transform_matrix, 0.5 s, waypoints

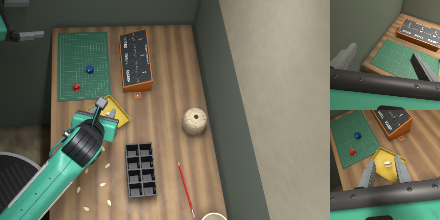R 490 -152 134, 59 51 -63, 66 -75 1, 38. L 468 208 172, 92 -10 -38, -14 -99 -7, 110. Camera 263 -571 1090, 35 31 -89, 80 -59 11
right matrix: 0.469 0.662 0.585 0.490 0.422 -0.750 0.509 -0.152 0.776 0.008 -0.631 0.134; gripper: 0.038
left matrix: 0.372 -0.136 0.918 0.468 -0.120 -0.988 -0.098 0.208 0.920 -0.074 -0.384 0.172; gripper: 0.110

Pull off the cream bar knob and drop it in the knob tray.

done
